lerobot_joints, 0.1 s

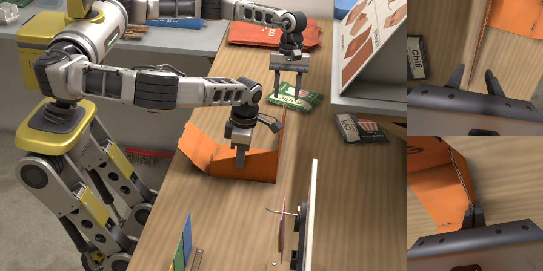R joints 101 25 -116 87 -77 70 56, 476 -114 57, -4 0 -100, 3 -100 0, 2. L joints 84 31 -80 64 -86 87 -57, 567 175 116, 1 -24 -97, -100 -2 0, 47. Torso joints 347. Base. Camera 631 -1392 950, -16 83 -53, 98 20 1
{"right_j1.pos": 100.8, "right_j2.pos": 25.1, "right_j3.pos": -116.3, "right_j4.pos": 87.2, "right_j5.pos": -76.6, "right_j6.pos": 70.5, "right_j7.pos": 55.6, "right_grip.pos": 2, "left_j1.pos": 84.3, "left_j2.pos": 31.5, "left_j3.pos": -79.7, "left_j4.pos": 64.4, "left_j5.pos": -86.0, "left_j6.pos": 86.8, "left_j7.pos": -56.8, "left_grip.pos": 43, "t1.pos": 346.8, "forward.pos": 0.0, "left.pos": 0.0, "turn_left.pos": 0.0}

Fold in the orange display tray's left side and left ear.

{"right_j1.pos": 100.1, "right_j2.pos": 24.8, "right_j3.pos": -116.6, "right_j4.pos": 86.9, "right_j5.pos": -77.0, "right_j6.pos": 69.7, "right_j7.pos": 56.1, "right_grip.pos": 0, "left_j1.pos": 87.4, "left_j2.pos": 29.1, "left_j3.pos": -86.2, "left_j4.pos": 63.6, "left_j5.pos": -93.8, "left_j6.pos": 91.7, "left_j7.pos": -54.7, "left_grip.pos": 43, "t1.pos": 346.5, "forward.pos": 0.0, "left.pos": 0.0, "turn_left.pos": 0.0}
